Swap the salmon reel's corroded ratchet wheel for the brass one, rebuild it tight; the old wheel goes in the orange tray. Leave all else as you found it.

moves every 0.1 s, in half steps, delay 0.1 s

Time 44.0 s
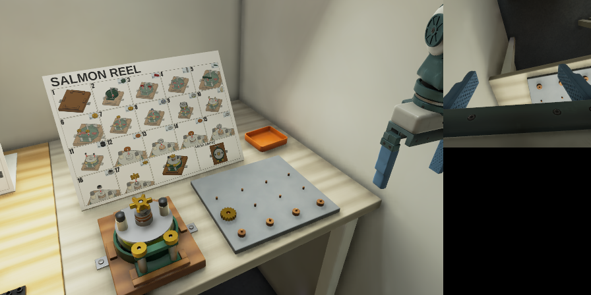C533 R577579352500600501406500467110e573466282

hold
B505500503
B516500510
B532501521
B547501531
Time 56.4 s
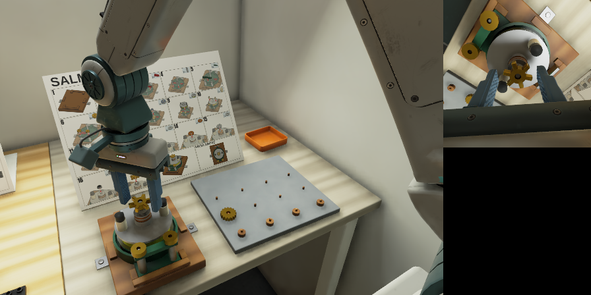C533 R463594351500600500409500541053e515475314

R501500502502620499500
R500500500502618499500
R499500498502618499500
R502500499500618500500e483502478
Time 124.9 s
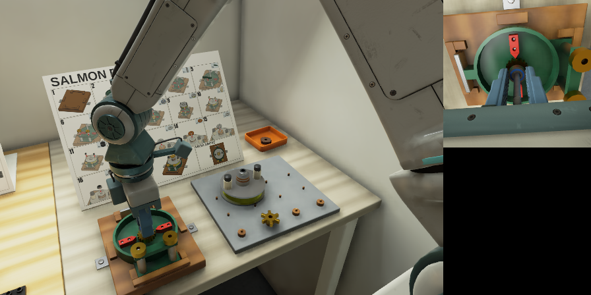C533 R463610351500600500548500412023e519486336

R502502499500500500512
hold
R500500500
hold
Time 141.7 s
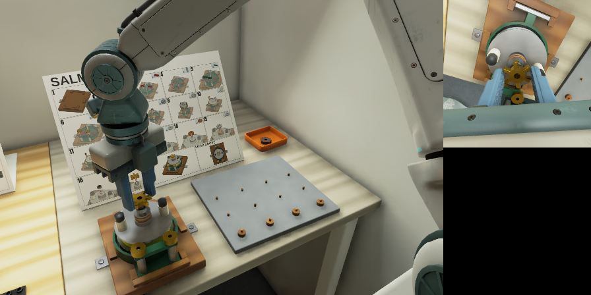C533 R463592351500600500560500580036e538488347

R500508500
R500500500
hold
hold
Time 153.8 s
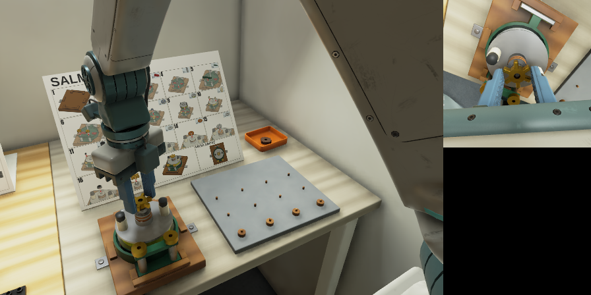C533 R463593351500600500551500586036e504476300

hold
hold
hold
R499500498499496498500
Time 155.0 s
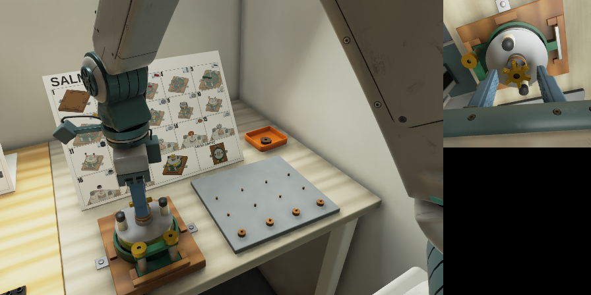C533 R463593351500600500461500592052e509475306

R500500500500382500500
R500500500500382500500
R500498500498382501500
R500498500498382501500
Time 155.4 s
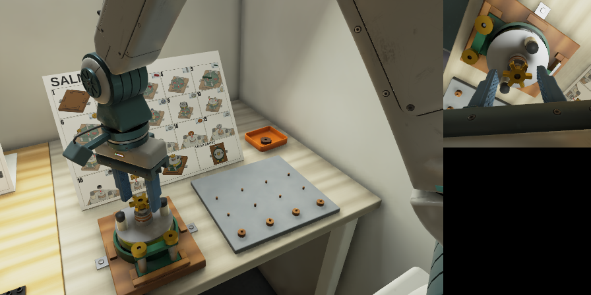C533 R463593351500600500406500533052e513474311

R500500500498382501500
R502500499498380501500
R500500500498380501500
R500500500500382500500
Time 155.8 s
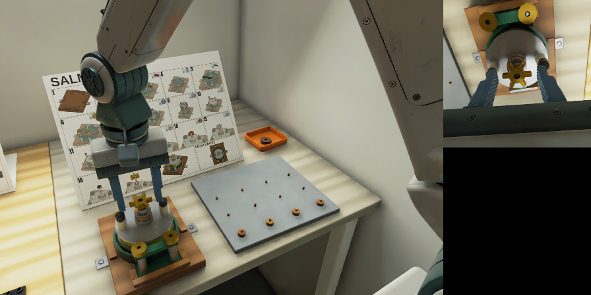C533 R463593351500600500412500452052e517475316

R500500500500382500500
R500500500498382501500e525506534
R500500500498382501500
R500500500499382502500
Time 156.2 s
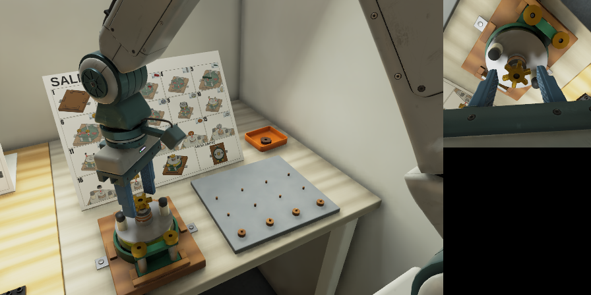C533 R463593351500600500477500403052e521476322

R499500498499382502500
R500500500498382501500
R501500502500382500500
R500500500501382502500
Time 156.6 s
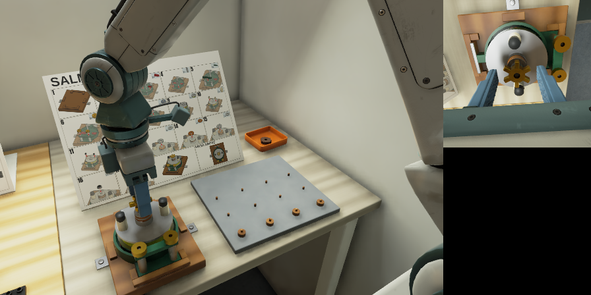C533 R463593351500600500557499418052e526477329

R502500499501382502500
R502500499498382501500
R500500500498382501500
R498500501500382500500
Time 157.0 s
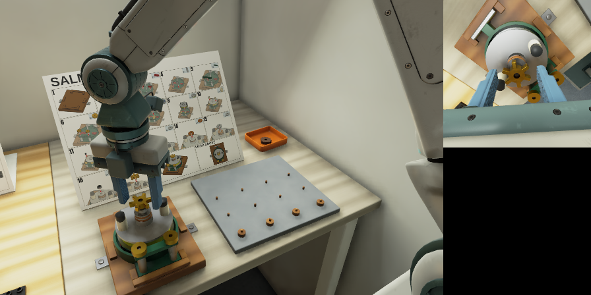C533 R463593351500600500599500487052e530480335

R500500500501382502500
R499500498498384501500e527530542
R500500500498404501500
R498500501500430500500
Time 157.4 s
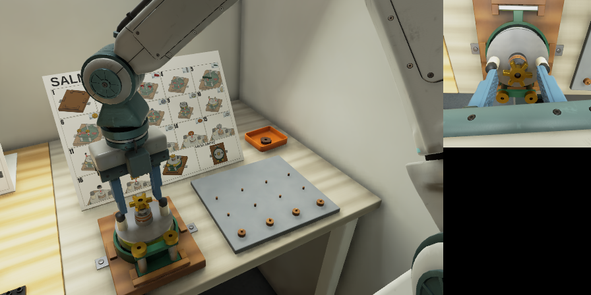C533 R463593351500600500577500564052e535485343

R500500500501462502500
hold
R502500501500498500500
hold
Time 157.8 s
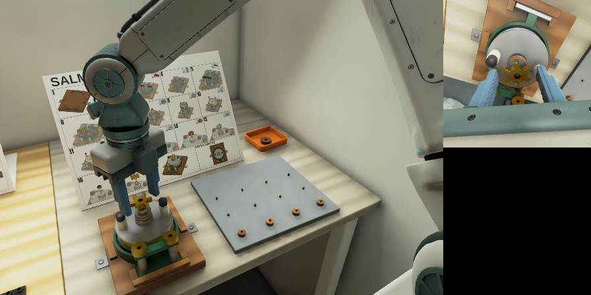C533 R463593351500600500560500580052e537488346

R498500499500500500474
hold
hold
hold
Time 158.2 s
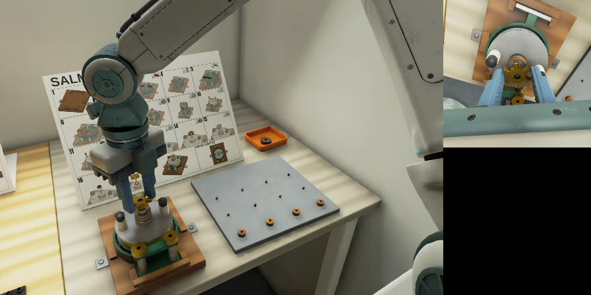C533 R463593351500600500560500580037e537488346

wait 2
R500500500500524500500
R500500500500552500500
R502500499500582500500
R502500499500604500500
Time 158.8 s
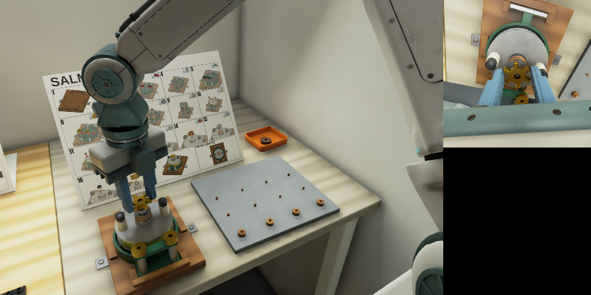C533 R463593351500600500568500573036e536487345

R502500499499616498500
R500500500499618498500
R499502498501618498500
R500502500501620498500
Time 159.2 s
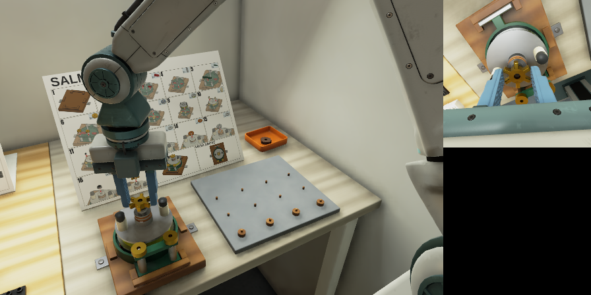C533 R463593351500600500600500499037e532482337

R500502500499620498500
R500502500499618498500
R500502500499618498500
R500502500499618498500
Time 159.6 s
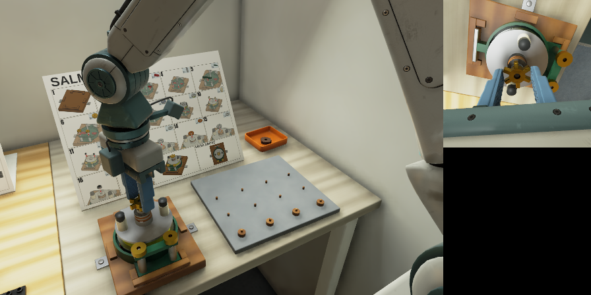C533 R463593351499600500566500425036e527478330

R500502500499618498500e478492475
R500502500499618498500
R500502500499618498500
R500502500499620496500
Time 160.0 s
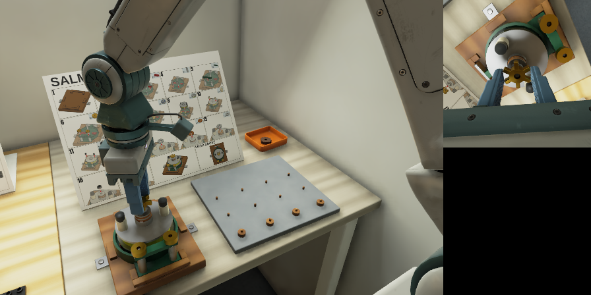C533 R463593351499600500489500401036e522476324

R500502500499620498500
R500502500499618498500
R501502502499618498500
R501502502501618498500
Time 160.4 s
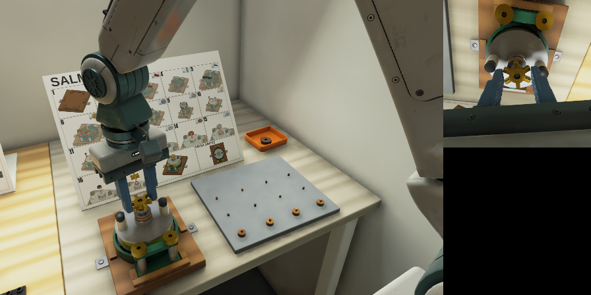C533 R463593351500600500419500442036e518475318

R501502502501618498500
R501502502501618498500
R501502502501618498500
R502502501501620498500
